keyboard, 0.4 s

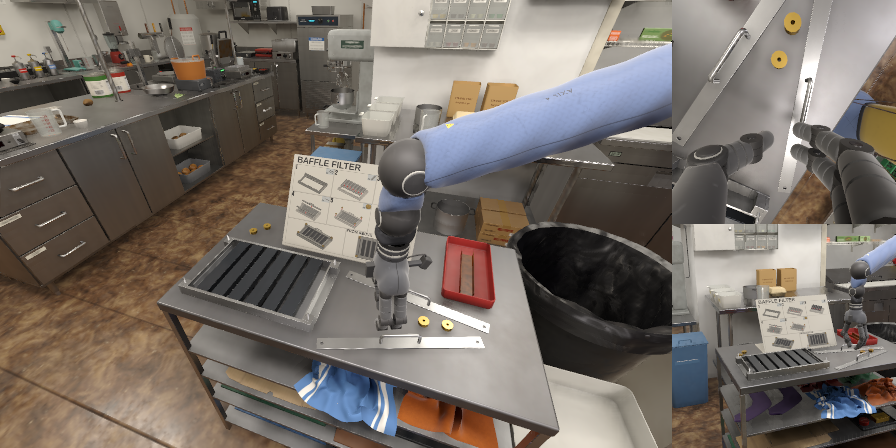R 107 552 426, 0 100 -1, 12 -1 -99, 22, tips 0 -24 176, 15 20 178, -15 20 178. Head -9 35. Camera 634, 0 58 81, 100 0 0

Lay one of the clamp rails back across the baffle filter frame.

> d33 f9 s19 e7 thumb 0 -2 1 index 0 4 1 middle 0 4 1
